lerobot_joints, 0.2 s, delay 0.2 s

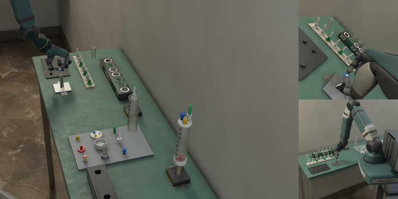R joints 60 41 129 -26 1, 304 -393 79, 0 1 -100, 49 -87 0, 5, tips 18 32 107, 18 60 108, 6 44 64. Torso joints 771. Base. Camera -1209 -820 980, 83 2 -56, 6 -100 6
{"j1.pos": 60.1, "j2.pos": 40.6, "j3.pos": 128.9, "j4.pos": -26.3, "j5.pos": 0.5, "grip.pos": 5, "thumb_x.pos": 17.8, "thumb_y.pos": 32.0, "thumb_z.pos": 106.8, "index_x.pos": 18.0, "index_y.pos": 59.7, "index_z.pos": 108.3, "middle_x.pos": 6.2, "middle_y.pos": 44.1, "middle_z.pos": 63.7, "t1.pos": 771.5, "forward.pos": 0.0, "left.pos": 0.0, "turn_left.pos": 0.0}

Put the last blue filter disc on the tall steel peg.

{"j1.pos": 62.8, "j2.pos": 41.0, "j3.pos": 128.7, "j4.pos": -26.3, "j5.pos": 0.0, "grip.pos": 0, "thumb_x.pos": 17.6, "thumb_y.pos": 36.1, "thumb_z.pos": 103.8, "index_x.pos": 19.1, "index_y.pos": 54.0, "index_z.pos": 105.7, "middle_x.pos": 6.2, "middle_y.pos": 44.5, "middle_z.pos": 63.0, "t1.pos": 771.5, "forward.pos": 0.2, "left.pos": 0.0, "turn_left.pos": 0.0}
